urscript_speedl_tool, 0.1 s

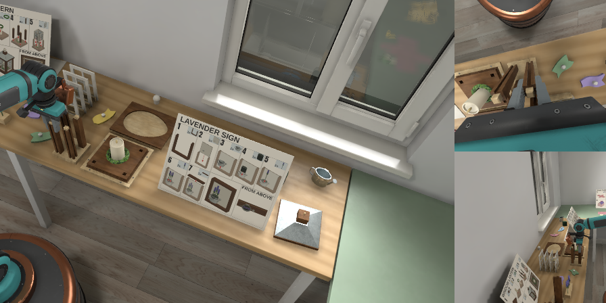R -457 1042 916, 0 100 0, -94 0 34, 21. Base. Camera 1953, 12 76 64, 99 -15 0

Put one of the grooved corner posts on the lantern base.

speedl(in_tool([-0.001, 0.000, -0.100, 0.00, 0.00, 0.00]), a=5)
rq_move(255)
set_base([0.000, 0.000, 0.00])
